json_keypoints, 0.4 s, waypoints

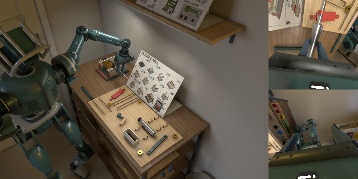R 281 -266 1114, -1 0 -100, -26 -97 0, 110. L 129 592 942, -7 -29 -96, -25 -92 29, 27. Base. Camera 990 -342 1854, -47 60 -65, 79 61 0
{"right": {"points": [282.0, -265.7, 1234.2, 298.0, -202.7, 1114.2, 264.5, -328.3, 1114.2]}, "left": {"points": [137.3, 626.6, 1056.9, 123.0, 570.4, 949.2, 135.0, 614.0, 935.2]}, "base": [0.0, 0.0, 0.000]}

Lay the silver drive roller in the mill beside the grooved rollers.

{"right": {"points": [281.9, -266.0, 1234.2, 297.9, -203.0, 1114.2, 264.5, -328.6, 1114.2]}, "left": {"points": [21.6, 723.7, 1060.3, 7.5, 671.7, 952.5, 12.5, 689.7, 945.1]}, "base": [0.2, 0.0, 0.000]}
